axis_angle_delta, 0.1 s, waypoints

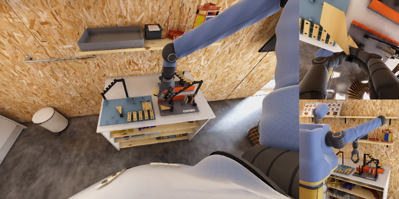R 618 -208 215, 1 -3 -100, 31 -95 3, 6, tips 0 -16 176, 15 6 176, -15 19 178. Head -9 52. Camera 132 -17 841, 61 -9 -79, -15 -99 0

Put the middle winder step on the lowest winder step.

position: -0.2 -6.5 0.1; rotation: -0.24 0.82 -0.51 1.2; gripper: 0.0; thumb: 0.0 2.0 -0.9; index: 0.0 -1.1 -0.5; middle: 0.0 -2.2 -0.9
head: 0.9 -0.4
